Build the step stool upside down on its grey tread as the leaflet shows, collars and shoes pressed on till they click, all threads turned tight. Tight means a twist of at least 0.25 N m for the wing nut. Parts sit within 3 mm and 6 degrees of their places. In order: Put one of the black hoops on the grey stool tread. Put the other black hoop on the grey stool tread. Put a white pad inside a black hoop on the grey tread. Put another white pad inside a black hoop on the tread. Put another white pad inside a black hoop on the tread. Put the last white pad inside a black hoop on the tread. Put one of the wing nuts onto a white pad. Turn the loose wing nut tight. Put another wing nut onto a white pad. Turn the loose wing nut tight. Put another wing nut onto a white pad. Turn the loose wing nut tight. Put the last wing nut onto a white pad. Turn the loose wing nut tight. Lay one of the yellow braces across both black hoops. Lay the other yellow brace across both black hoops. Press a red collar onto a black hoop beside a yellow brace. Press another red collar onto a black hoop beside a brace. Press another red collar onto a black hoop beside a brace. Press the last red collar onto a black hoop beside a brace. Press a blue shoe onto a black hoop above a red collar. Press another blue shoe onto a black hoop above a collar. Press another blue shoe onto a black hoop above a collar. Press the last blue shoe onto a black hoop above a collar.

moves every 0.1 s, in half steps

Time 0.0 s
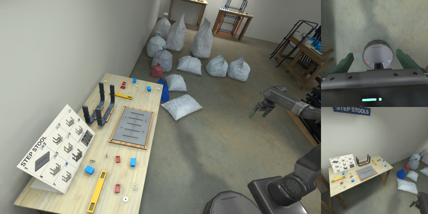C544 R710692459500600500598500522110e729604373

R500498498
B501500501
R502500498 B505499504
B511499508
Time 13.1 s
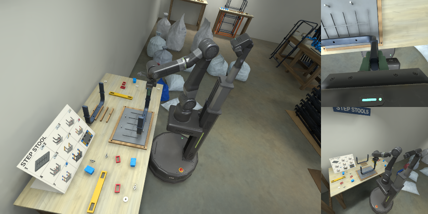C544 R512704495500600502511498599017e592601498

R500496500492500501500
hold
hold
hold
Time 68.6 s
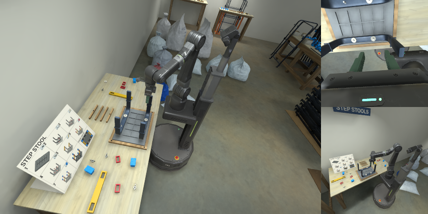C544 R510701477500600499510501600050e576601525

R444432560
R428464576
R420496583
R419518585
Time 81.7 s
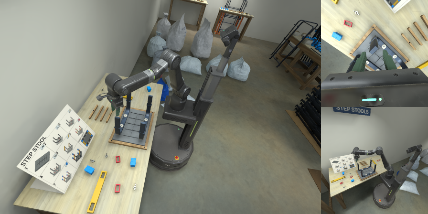C544 R463696428500600500433500574042e536621483

R479552398500430500500
R480562404500434500500
R480572410498438500500
R483584421498446500500
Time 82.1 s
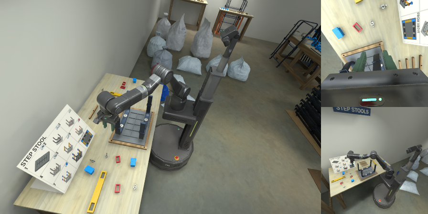C544 R458710407500600501405500533042e528638466

R487592433498454500500
R490602447500462500500
R494608460498468500500
R495604472498476502500
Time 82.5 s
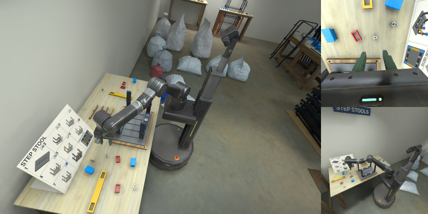C544 R456732394501600501400501503042e523655455

R498592484498482502500
R501574492498488500500
R502550498500492500500
R502526502
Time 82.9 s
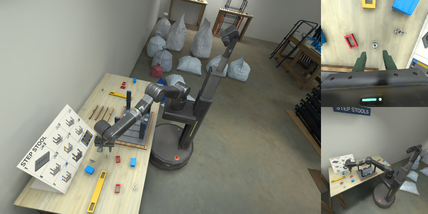C544 R455749391500600500400500492042e521663451

R502510502
hold
hold
hold
R502518500498498500500
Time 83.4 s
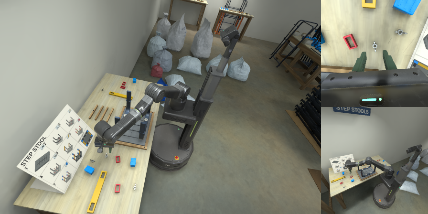C544 R455751391500600500400500492042e520663451

R500540498498496500500
R500554498500496500500
R500552500
R502544500500498500500
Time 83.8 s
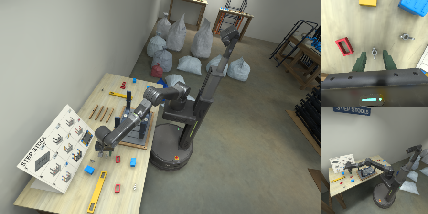C544 R455762391500600500401500489042e519669449

R502532502
R502516502
hold
R502498502
hold
R502498502500500500460
R502498502500500500460
R502498502500500500460
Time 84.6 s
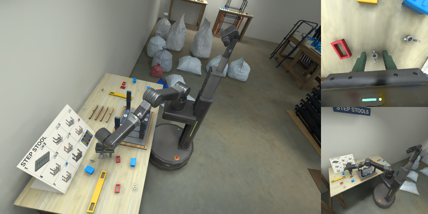C544 R455766391500600500401500489042e518672448

hold
hold
R502496502500500502475
hold
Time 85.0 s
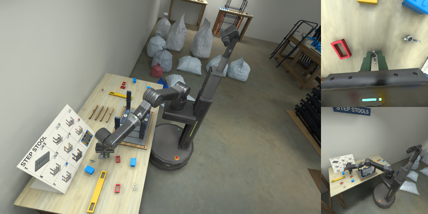C544 R455766391500600500401500489015e518671448

hold
R500494502
R500474502
R502448502500502500500
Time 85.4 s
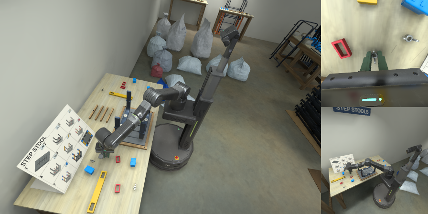C544 R455764391500600501401500489015e519670449

R506414503500504500500
R509390507500508500500
R516378514500512500500
R522380522500514500500
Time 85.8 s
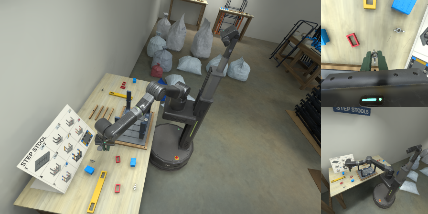C544 R456742392500600500400500495015e522658453

R531386531500516500500
R539390540500520500500
R550398551500524500500
R557408558500526498500
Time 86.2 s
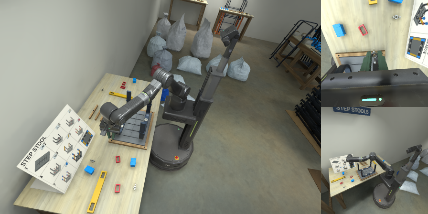C544 R463721399499600500400499507015e531639463

R565418565500530498500
R570428571502534500500
R577440576502536500500
R579452580500538500500
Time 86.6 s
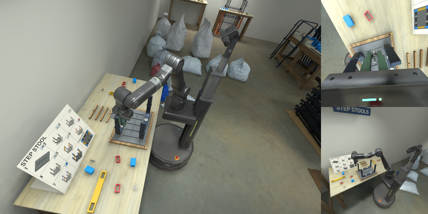C544 R479703415500600500406500534015e543621478

R581464584500538500500
R584480585502538498500
R583506583502536498500
R577534578500534500500
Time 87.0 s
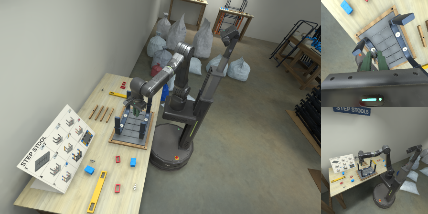C544 R495699431500600500417500556015e557609496

R565566565500528500500
R550590551500522500500
R534606537500518500500
R523612524500514500500
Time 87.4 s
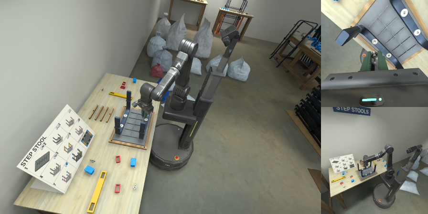C544 R508715444499600500430500572015e561607500

R512604515500510500500
R505588510500508500500
R503564506
R502542504500502500500
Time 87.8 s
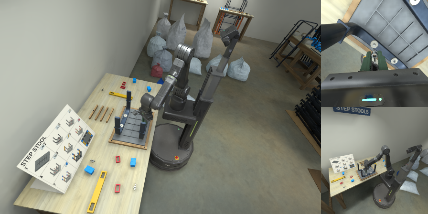C544 R510737447500600500436500577015e556611490

R500518502
hold
R500498502
hold
R502502502
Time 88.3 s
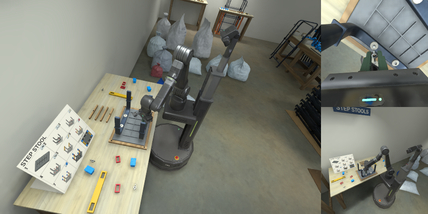C544 R510740447500600500436500577015e555612489

R502520500
R502540500
R500548500
R500544502
